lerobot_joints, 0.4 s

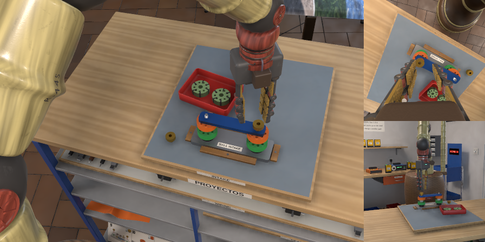R joints 13 11 32 92 0 44 130, 571 -124 162, 1 0 -100, -60 80 -1, 40. Torso joints 259. Camera 9 -295 868, 53 34 -78, 43 -90 -9
{"j1.pos": 12.9, "j2.pos": 10.8, "j3.pos": 32.4, "j4.pos": 91.9, "j5.pos": -0.1, "j6.pos": 44.2, "j7.pos": 130.5, "grip.pos": 30, "t1.pos": 259.1}

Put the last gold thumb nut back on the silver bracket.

{"j1.pos": 3.3, "j2.pos": 6.5, "j3.pos": 33.7, "j4.pos": 96.8, "j5.pos": 0.0, "j6.pos": 42.6, "j7.pos": 93.2, "grip.pos": 30, "t1.pos": 259.0}
